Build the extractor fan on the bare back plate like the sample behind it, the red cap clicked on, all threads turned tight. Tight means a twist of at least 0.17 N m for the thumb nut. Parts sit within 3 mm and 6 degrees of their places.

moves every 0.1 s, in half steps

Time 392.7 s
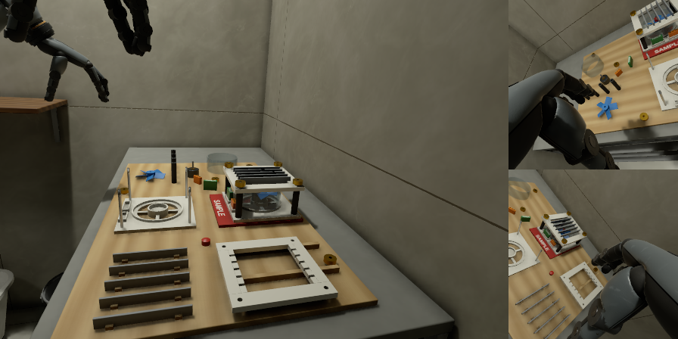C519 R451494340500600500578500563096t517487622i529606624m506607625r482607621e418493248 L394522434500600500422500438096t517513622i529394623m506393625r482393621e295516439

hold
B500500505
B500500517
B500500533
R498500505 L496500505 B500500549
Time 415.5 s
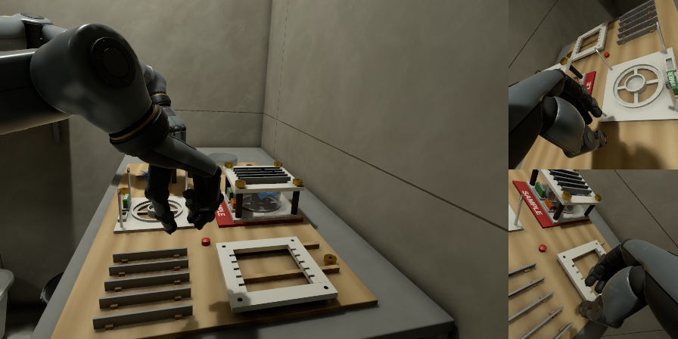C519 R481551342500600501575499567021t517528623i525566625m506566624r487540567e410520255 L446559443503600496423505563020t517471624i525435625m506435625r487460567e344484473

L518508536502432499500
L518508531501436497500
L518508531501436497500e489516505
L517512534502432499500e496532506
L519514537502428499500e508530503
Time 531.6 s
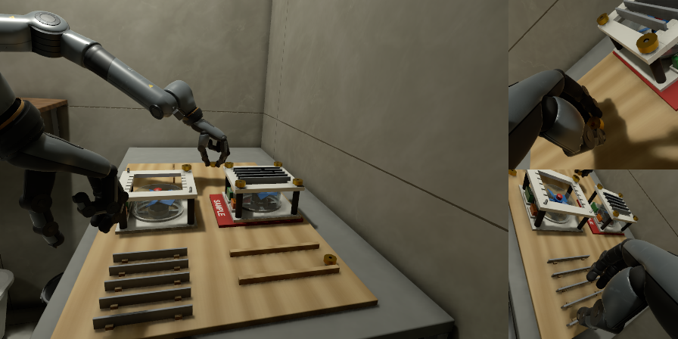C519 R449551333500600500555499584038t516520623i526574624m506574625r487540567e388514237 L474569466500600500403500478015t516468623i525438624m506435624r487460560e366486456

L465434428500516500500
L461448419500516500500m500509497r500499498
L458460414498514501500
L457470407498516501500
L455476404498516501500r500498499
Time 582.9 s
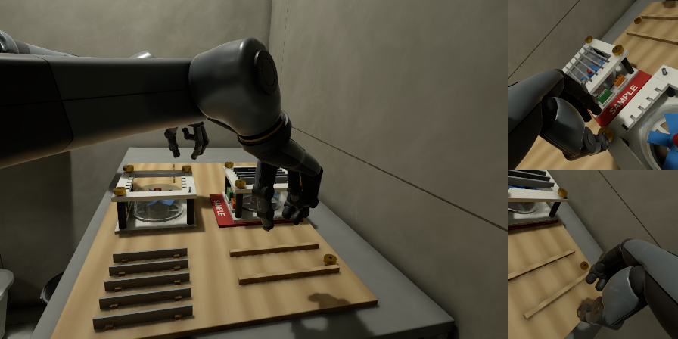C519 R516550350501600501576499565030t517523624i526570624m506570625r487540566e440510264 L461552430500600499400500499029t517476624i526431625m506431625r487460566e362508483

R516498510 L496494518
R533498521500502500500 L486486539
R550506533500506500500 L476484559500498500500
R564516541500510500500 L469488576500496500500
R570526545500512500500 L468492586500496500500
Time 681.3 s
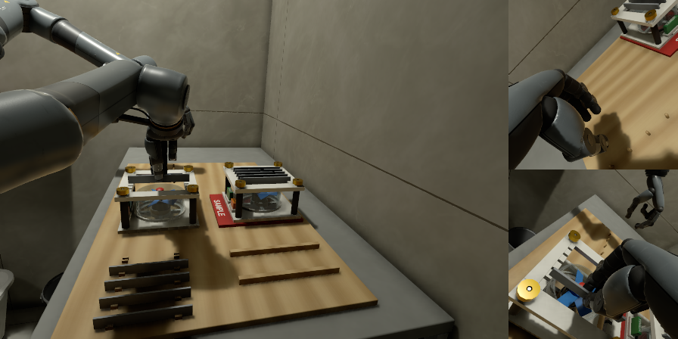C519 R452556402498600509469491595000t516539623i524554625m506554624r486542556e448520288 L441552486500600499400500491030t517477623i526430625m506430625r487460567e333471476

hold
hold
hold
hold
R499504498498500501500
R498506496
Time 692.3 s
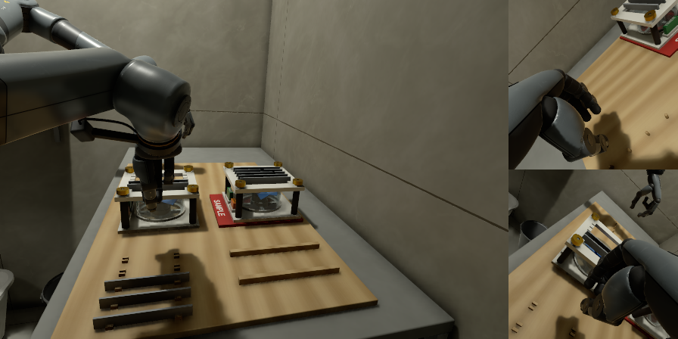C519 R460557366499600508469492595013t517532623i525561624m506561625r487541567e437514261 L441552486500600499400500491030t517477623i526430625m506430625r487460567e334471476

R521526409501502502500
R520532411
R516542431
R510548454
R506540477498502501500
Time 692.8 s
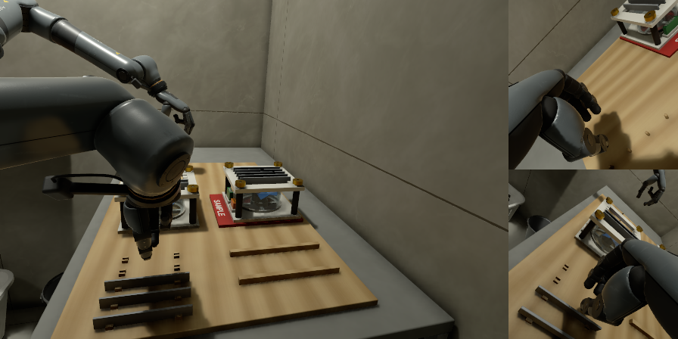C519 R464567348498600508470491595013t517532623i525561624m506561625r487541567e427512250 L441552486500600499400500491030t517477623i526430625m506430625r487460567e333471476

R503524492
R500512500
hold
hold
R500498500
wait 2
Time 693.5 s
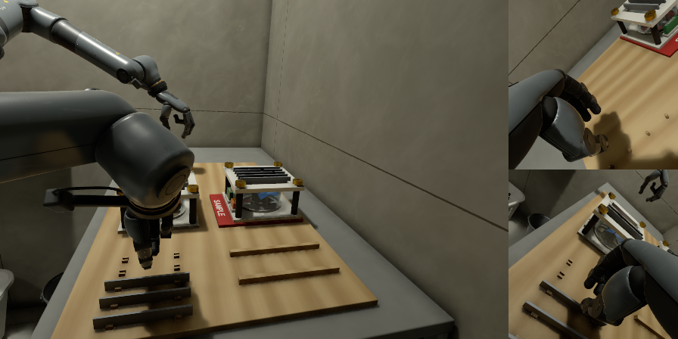C519 R465570348498600508470492595013t517532623i525561624m506561625r487541567e426513250 L441552486500600499400500491030t517477623i526430625m506430625r487460567e333471476

R498518501
R498538501
R498546501e501516506
R500542500t500502500i500498500m500497499e501514506
R498526501t500504500i500496500m500495500e502506504
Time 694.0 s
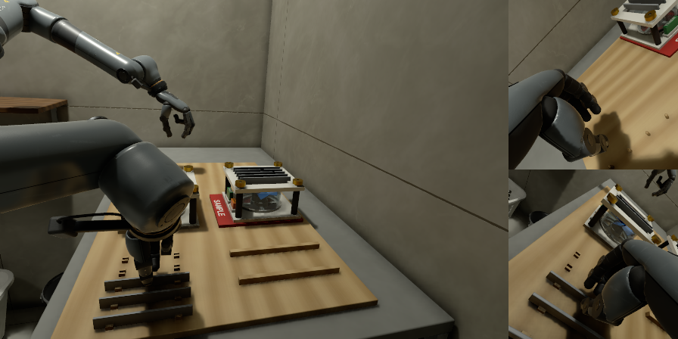C519 R464578348498600508470492595012t517532623i525561624m506561625r487541567e426516251 L441552486500600499400500491030t517477623i526430625m506430625r487460567e334471476

R498512501m500495500e500502500
Rt500504500i500496500m500495500e500502500
Rt500504500i500496500m500495500
Ri500496500m500495500
Rt500499500i500495500m500500499
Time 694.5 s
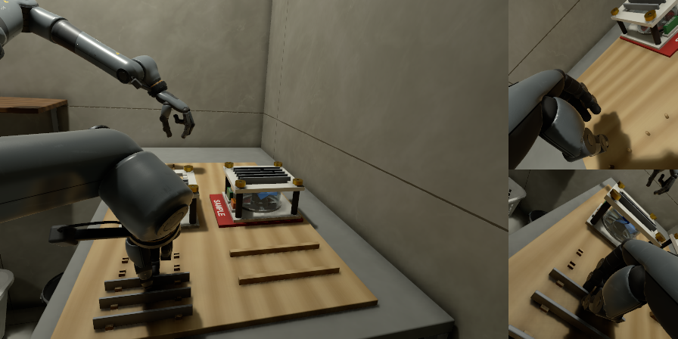C519 R464580348498600508470492595002t517537624i524556625m506555625r487541567e426517251 L441552486500600499400500491030t517477623i526430625m506430625r487460567e333471476

Rt501505498i500498499m500497498
Rt502515494i500495497m500493496r500500498
Rt503525490i499491495m500489494r500500497
Rt503525489i499489495m500488494
R500496500t503524490r500500497
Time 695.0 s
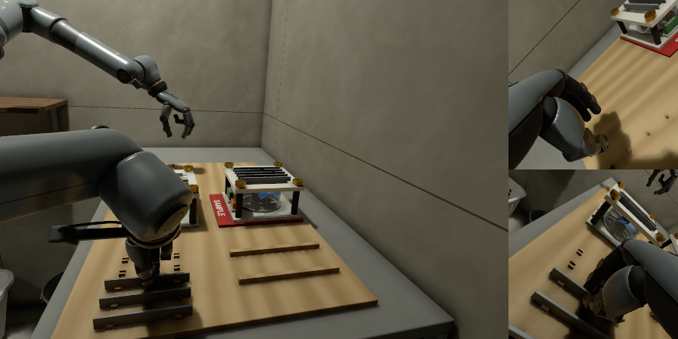C519 R464580348498600508470492595000t516539623i524554624m506553624r487541564e426517251 L441552486500600499400500491030t517477623i526430625m506430625r487460567e333471476

R500476500r500500497
R500454504
R498430514r500500497
R495416530
R490420550500498500500
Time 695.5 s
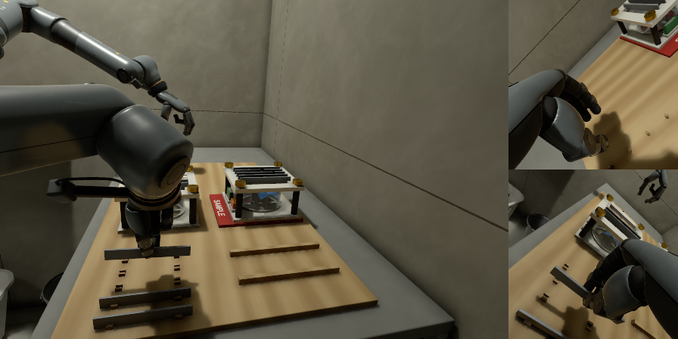C519 R464566351498600508470492595000t516539623i524554624m506553624r487541560e428512251 L441552486500600499400500491030t517477623i526430625m506430625r487460567e333471476

R485430571r500501497
R482446583
R479462591e547508557
R478474597e549506565
R476484598r500501499
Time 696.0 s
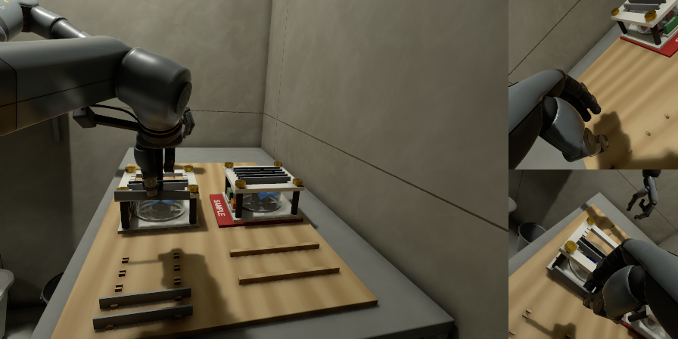C519 R458552374498600507470492595000t516539623i524554624m506553624r487542557e440513265 L441552486500600499400500491030t517477623i526430625m506430625r487460567e334471476

R474494599503500501500
R476500598
R478506597
R477512595
R480518584
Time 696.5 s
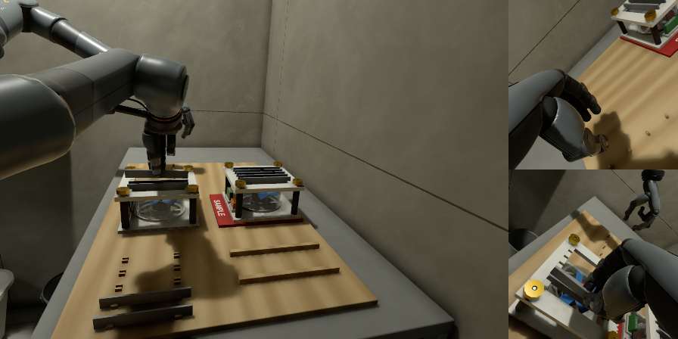C519 R452552401497600508470491595000t516539623i524554624m506553624r486543556e449518288 L441552486500600499400500491030t517477623i526430625m506430625r487460567e334471476

R484520569
R491520539
R497516515502498499500
R501510502
hold
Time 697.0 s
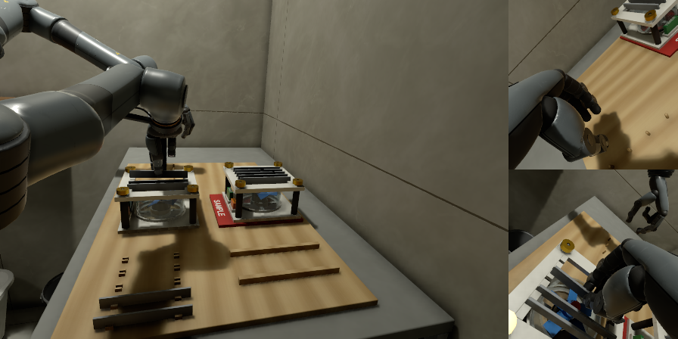C519 R449557411497600509469491595000t516539623i524554624m506553624r486543556e450520297 L441552486500600499400500491030t517477623i526430625m506430625r487460567e333471476

hold
hold
hold
R498502496500498500500
R498504496497496499500
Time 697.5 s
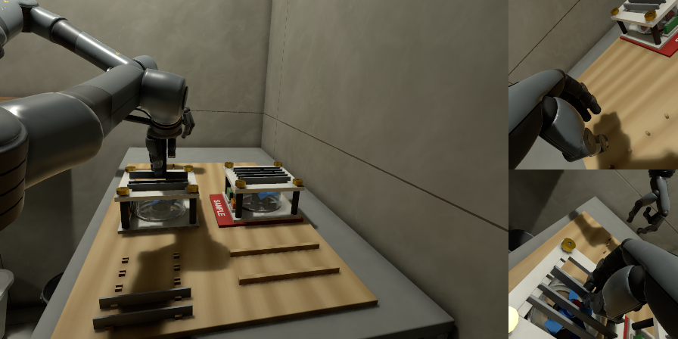C519 R449557411497600508468491594000t516539623i524554624m506553624r486543556e450521297 L441552486500600499400500491030t517477623i526430625m506430625r487460567e334471476

R501504497497496499500
R499506498499496498500
R498506501
R499504503
R499504503
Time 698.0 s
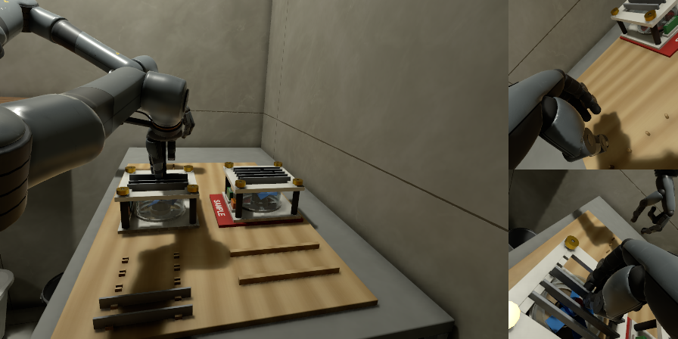C519 R449559411498600508466492594000t516539623i524554624m506553624r486543556e450521298 L441552486500600499400500491030t517477623i526430625m506430625r487460567e334471476

R498506501
R498506501
R500506500
R500506500
R500506500
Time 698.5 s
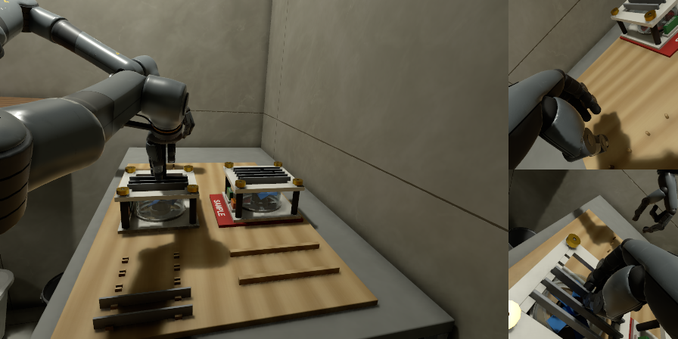C519 R449560411498600508466492594000t516539623i524554624m506553624r486543556e450521298 L441552486500600499400500491030t517477623i526430625m506430625r487460567e334471476

hold
hold
hold
R499502498t502512496i500494498m500494497
Rt501500500i500499500m500499500
R500502500t500499500i500501500m500501500
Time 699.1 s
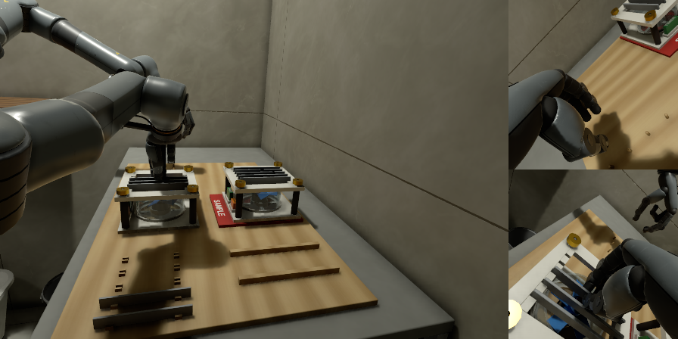C519 R449561411498600508466492594000t517538623i524555624m506554625r486543556e450522298 L441552486500600499400500491030t517477623i526430625m506430625r487460567e334471476

Rt500499500i500502500m500502500
R499502503t500499500i500502500m500502500
R499500503t500498500i500503500m500503500
R499494503t500496500i500504500m500504500
R502484499t500496500i500502500m500503500e504486500
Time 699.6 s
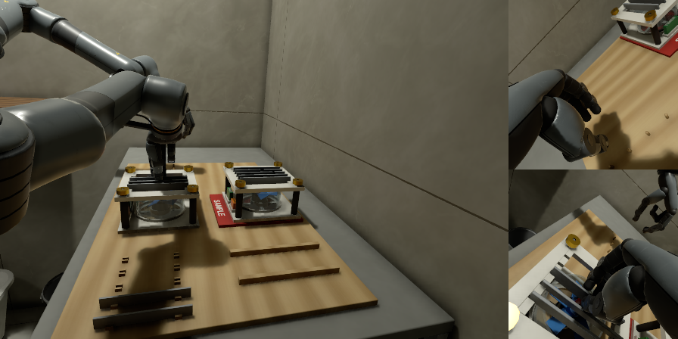C519 R449560411498600507466492594008t517535623i525559624m506558625r486543556e450521298 L441552486500600499400500491030t517477623i526430625m506430625r487460567e334471476

R503476487i500501500m500502500r500500501
R507474470t500499500i500501500m500503500r500499505
R515480441
R521488418r500499505
R523494405501502502500i500501500r500499505
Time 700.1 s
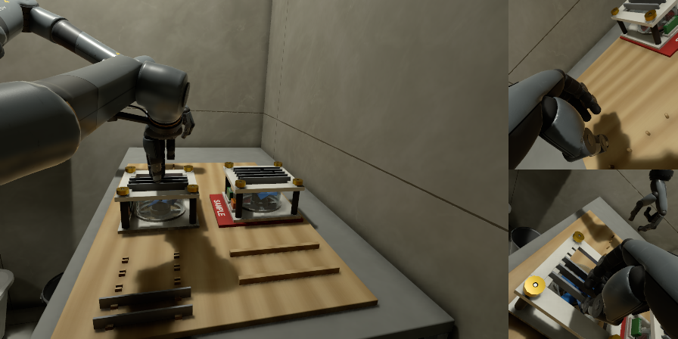C519 R453555397498600508466492594011t517533623i525561624m506561625r487541562e449518287 L441552486500600499400500491030t517477623i526430625m506430625r487460567e334471476

R525498400t500499500r500499505
R523502400498502501500
R524504402498502501500
R524506402r500500501e459478424
R523508400500502500500e456474431
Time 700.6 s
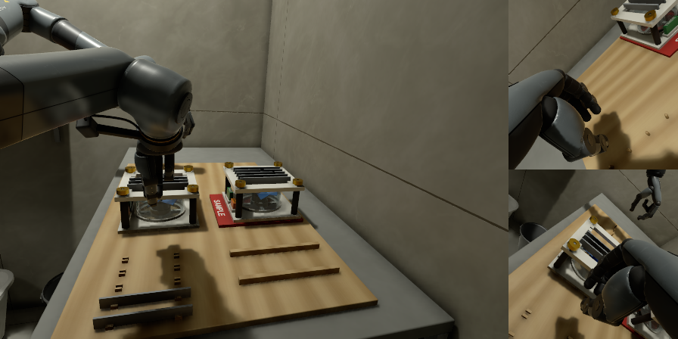C519 R459556370498600508468492594013t517532623i525561624m506562625r487541566e439514264 L441552486500600499400500491030t517477623i526430625m506430625r487460567e334471476

R525512400e454472436
R525518400499502503500
R523524405
R522530410500502500500
R517540428
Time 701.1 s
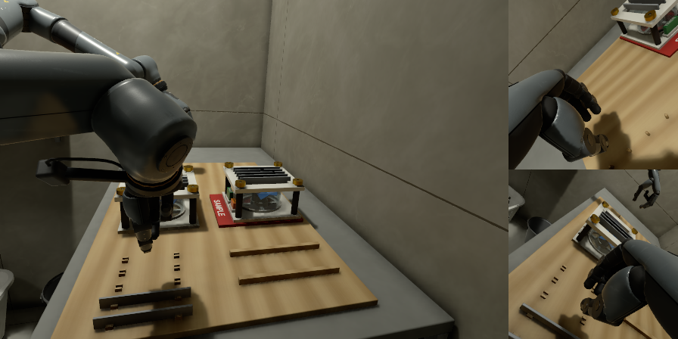C519 R466562344498600509470491595013t517532623i525561624m506562625r487541566e426508248 L441552486500600499400500491030t517477623i526430625m506430625r487460567e334471476

R511546447
R506538472
R503524492
R501512502
hold
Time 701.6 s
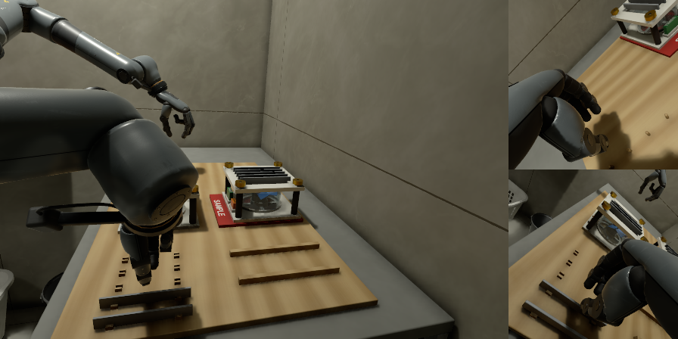C519 R467570339498600509470491595013t517532623i525561624m506562625r487541566e423509246 L441552486500600499400500491030t517477623i526430625m506430625r487460567e334471476

hold
hold
R500518500498502501500
R498538501497502499500
R498546501
R498540501t500501500i500498500m500497500
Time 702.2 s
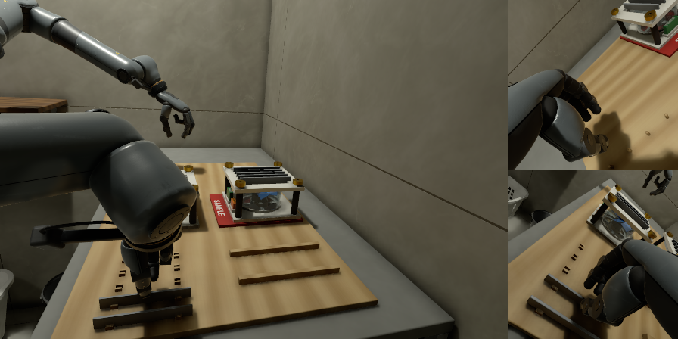C519 R467576339498600507471492595013t517532623i525561624m506562625r487541566e423512247 L441552486500600499400500491030t517477623i526430625m506430625r487460567e333471476

R500524500t500504500i500496500m500495500
R499510498m500495500
Ri500496500m500495500
Rt500503500i500496500m500495500
Rt500503500i500496500m500495500
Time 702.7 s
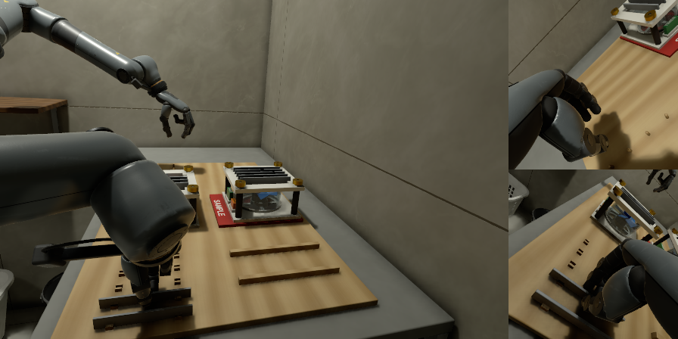C519 R467580339498600507471492595003t517536623i524556624m506555625r487541566e423514247 L441552486500600499400500491030t517477623i526430625m506430625r487460567e334471476

R500500500i500495500m500499499
Rt501504499i500498499m500497498
Rt502513495i500494497m500493496r500500498
Rt503522490i499490495m500488494r500500497
Rt503523490i499489495m500488494
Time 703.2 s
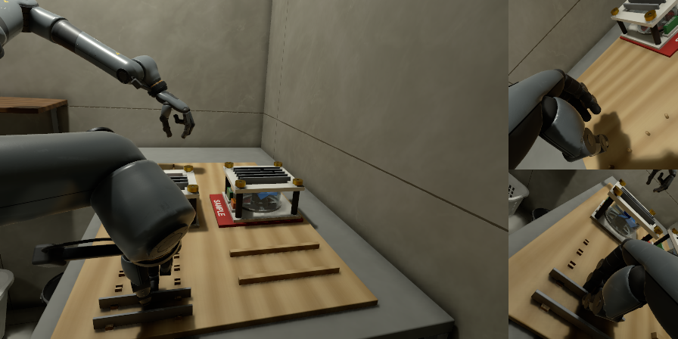C519 R467580339498600507471492595000t517538623i524554624m506554624r487541565e423514247 L441552486500600499400500491030t517477623i526430625m506430625r487460567e334471476

R500496500i499488495m500487493r500500497
R500476500r500500497e504480498
R500452504
R497430520m500488494r500500497
R492418538
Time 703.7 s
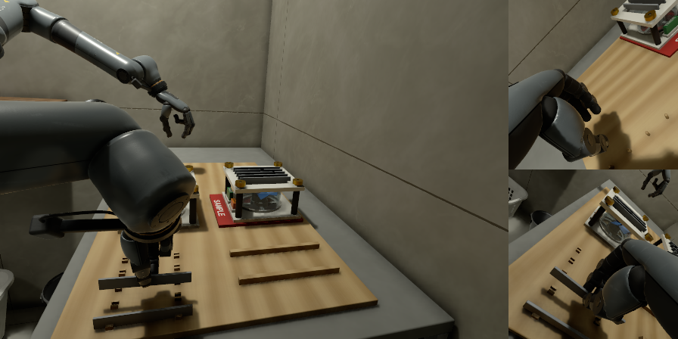C519 R466570341498600507470493595000t517539622i524554624m506553624r487541561e424509247 L441552486500600499400500491030t517477623i526430625m506430625r487460567e334471476

R487420558
R482434574r500501498
R480450589
R479464594501498502500
R478476597r500501498e551516559
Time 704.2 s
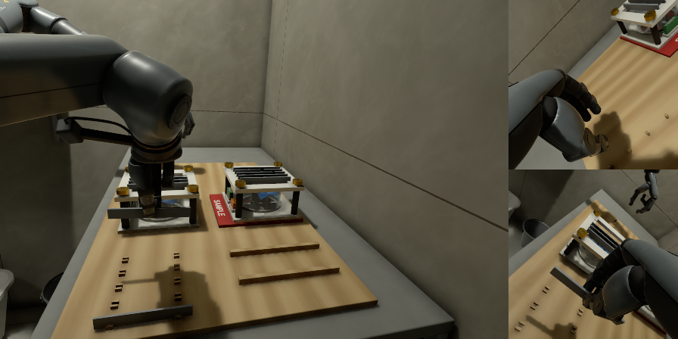C519 R461554361498600507470493595000t517539623i524554624m506553624r487542558e434511257 L441552486500600499400500491030t517477623i526430625m506430625r487460567e334471476

R477482600e549514565
R475488600e545518571
R473494601e542520577
R475500600e537514577
R476504602
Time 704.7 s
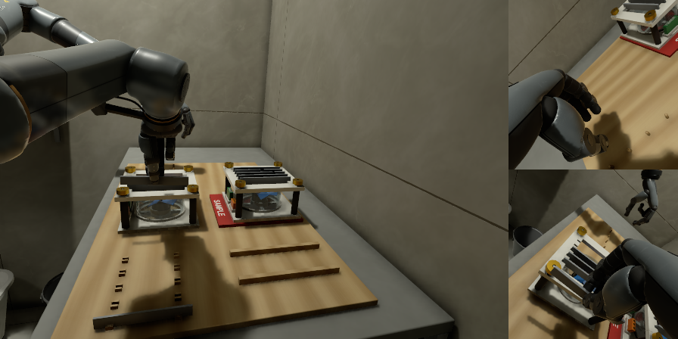C519 R454551389497600507470492595000t517539623i524554624m506553624r486542556e446515277 L441552486500600499400500491030t517477623i526430625m506430625r487460567e334471476

R475510600
R476514598
R478516585
R484518569
R491518540
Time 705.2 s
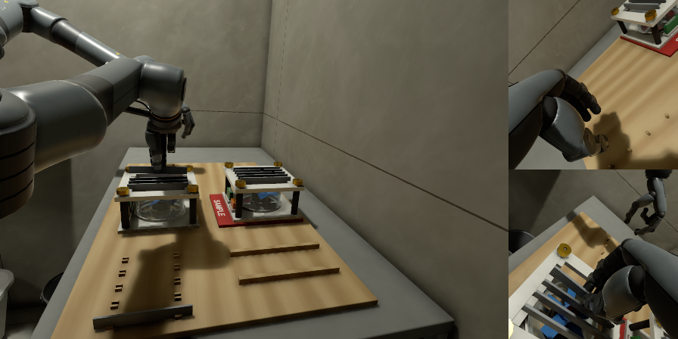C519 R448555414497600507470492595000t517539623i524554624m506553624r486542556e451518300 L441552486500600499400500491030t517477623i526430625m506430625r487460567e333471476

R497516515502500499500
hold
hold
hold
hold
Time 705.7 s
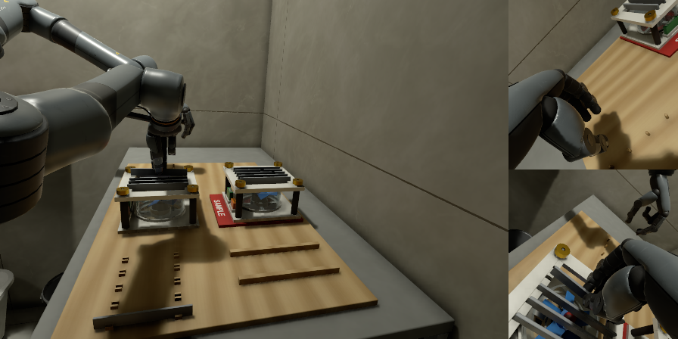C519 R448557416497600508470492595000t517539623i524554624m506553624r486542556e451519301 L441552486500600499400500491030t517477623i526430625m506430625r487460567e334471476

hold
R499502498499496498500
R499506498499492498500
R499506498499492498500
R500506500499494498500
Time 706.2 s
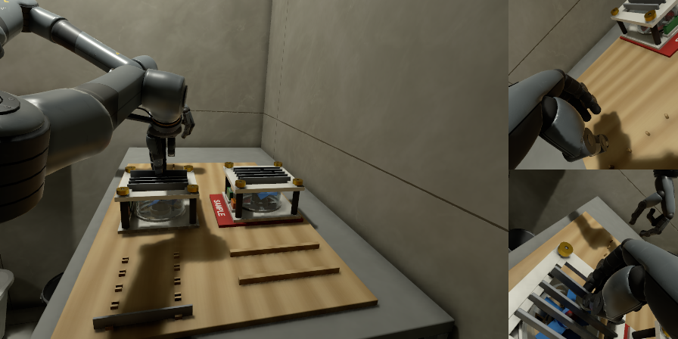C519 R448558415498600507466493594000t517539623i524554624m506553624r486542556e451519302 L441552486500600499400500491030t517477623i526430625m506430625r487460567e334471476

R500504500
R500504500
R499506503
R499506503
R498506501
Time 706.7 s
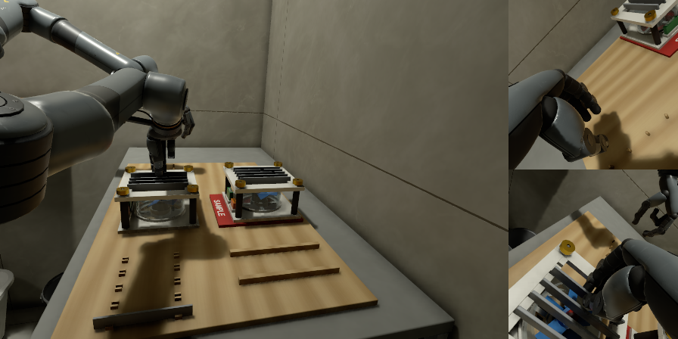C519 R448559416498600507464493593000t517539623i524554624m506553624r486542556e451520303 L441552486500600499400500491030t517477623i526430625m506430625r487460567e334471476

R500506500
R500506500
R499506498
hold
hold
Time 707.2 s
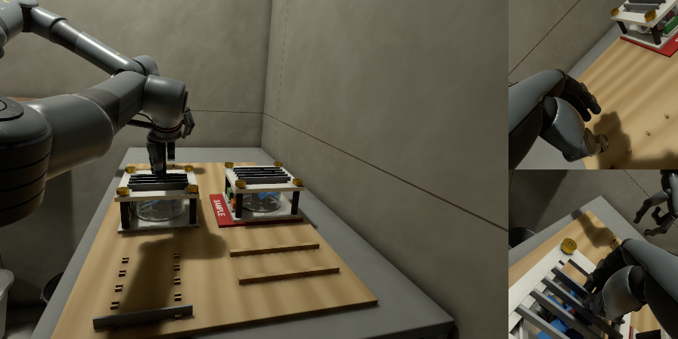C519 R448560416498600507464493593000t517539622i524554624m506553624r486542556e450521303 L441552486500600499400500491030t517477623i526430625m506430625r487460567e334471476

hold
Rt501511496i500494498m500494497
R500504500t500499500i500499500m500499500
Ri500501500m500501500
R501504502t500499500i500502500m500502500
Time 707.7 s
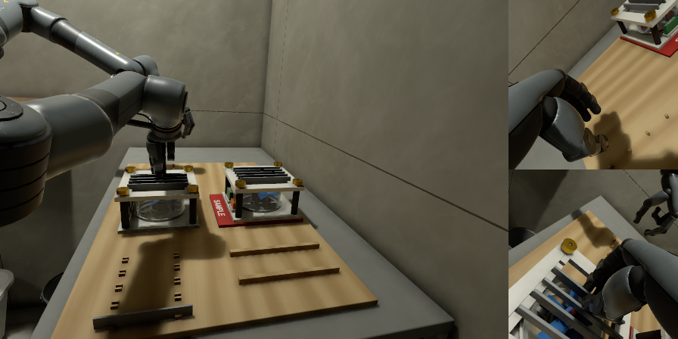C519 R447561416498600507464493593001t517537623i524555625m506553625r486542556e450521303 L441552486500600499400500491030t517477623i526430625m506430625r487460567e334471476

R501502502t500499500i500503500m500503500
R499500503t500497500i500503500m500503500
R499492503t500495500i500504500m500504500
R500484500
R502472490r500500501
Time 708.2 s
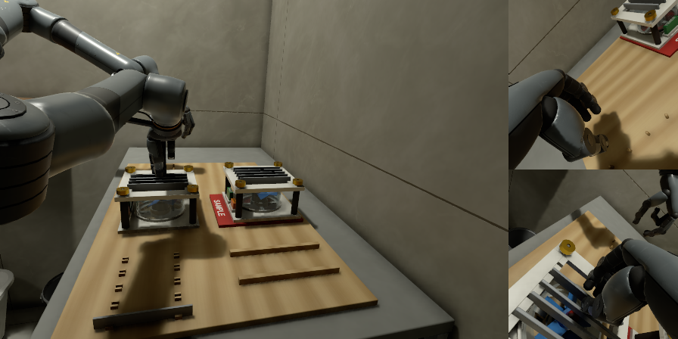C519 R447559416498600507464493593009t517533623i525559624m506558625r486542556e451520303 L441552486500600499400500491030t517477623i526430625m506430625r487460567e334471476

R507464474t500500501i500501500m500503500r500499505
R516472443i500501500r500498506e500482448
R522484415501502502500i500501500r500498507e492486419
R524492402m500501500r500499505
R524500398r500500504
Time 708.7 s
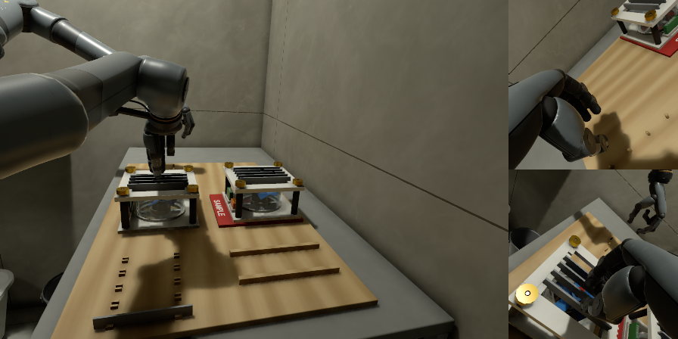C519 R451553402498600508465492593012t517533624i525561624m506561625r487540563e449516287 L441552486500600499400500491030t517477623i526430625m506430625r487460567e334471476

R526506397498502501500t500499500
R526508397
R526510397499502503500r500500501
R526512397
R524516398500502500500
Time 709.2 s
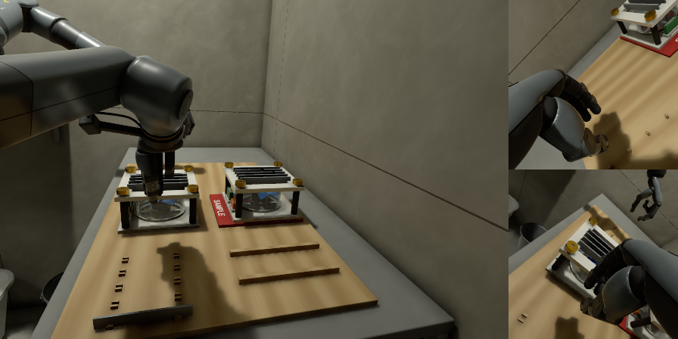C519 R459555371498600508467492594013t517532624i525561624m506561625r487540566e439514264 L441552486500600499400500491030t517477623i526430625m506430625r487460567e334471476

R524518398500502500500e450474433
R525518400499502503500e452468441
R525520400499502503500
R525526400500502500500
R524530402500502500500
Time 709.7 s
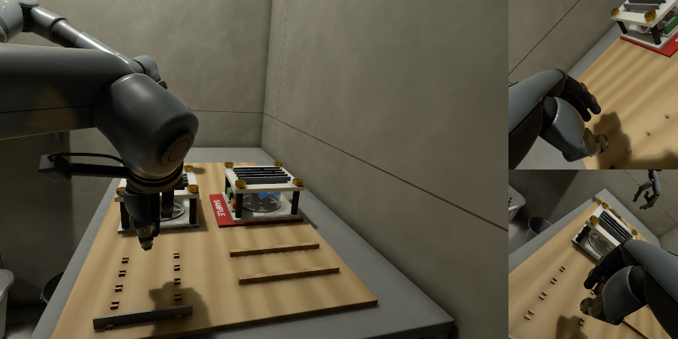C519 R466561344498600508469491595013t517532624i525561624m506561625r487540567e425506248 L441552486500600499400500491030t517477623i526430625m506430625r487460567e334471476

R520534420498502501500
R516536438
R508530467
R502520490
R500510500
